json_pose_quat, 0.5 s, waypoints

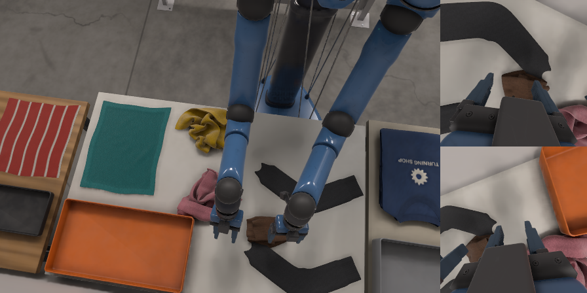R 754 -217 944, 51 3 -86, -10 -99 -9, 47. L 734 -24 922, 35 -3 -93, 12 -99 8, 84. Base. Camera 810 -212 2039, -31 -6 -95, -14 99 -1
{"right": {"position": [0.754, -0.217, 0.944], "rotation": [0.033, -0.963, 0.061, -0.260], "gripper": 0.047}, "left": {"position": [0.734, -0.024, 0.922], "rotation": [0.027, 0.981, 0.064, 0.178], "gripper": 0.084}, "base": [0.000, 0.000, 0.000]}

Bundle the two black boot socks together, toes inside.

{"right": {"position": [0.787, -0.120, 0.924], "rotation": [-0.021, -0.952, 0.092, -0.292]}, "left": {"position": [0.797, 0.161, 0.919], "rotation": [-0.038, 0.949, 0.159, 0.269], "gripper": 0.046}}
